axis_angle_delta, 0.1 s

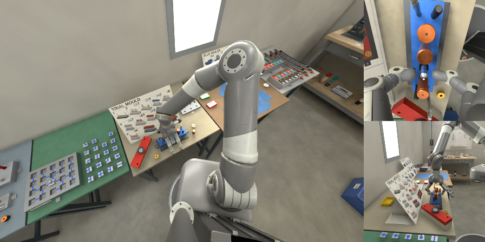R 337 317 71, 0 0 -100, -78 -63 0, 30, tips 0 -28 157, 30 124 157, 0 26 160, -30 124 157. Base. Camera 7 168 859, 51 9 -85, 17 -99 0

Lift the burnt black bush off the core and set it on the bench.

position: 0.0 0.0 0.0; gripper: 2.0; thumb: 0.0 0.5 0.0; index: 0.0 0.0 0.0; middle: 0.0 -0.5 0.0; ring: 0.0 0.0 0.0
base: 0.0 0.0 0.0
